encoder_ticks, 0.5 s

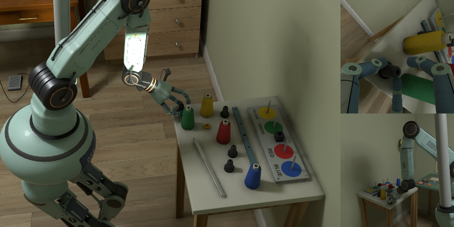R joints -49 38 140 39 -56 56, 339 278 41, 73 17 -67, 52 -77 37, 40, tips 0 -28 147, 24 14 147, -24 14 147. Torso joints 251. Base. Camera 537 -908 1198, -14 69 -71, 98 21 0
1486,2485,3639,2488,1414,2689,40,0,-28,147,24,14,147,-24,14,147,251,0,0,2048

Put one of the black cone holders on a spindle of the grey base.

1488,2494,3638,2482,1408,2695,26,0,-17,146,24,14,146,-15,9,147,251,0,0,2048
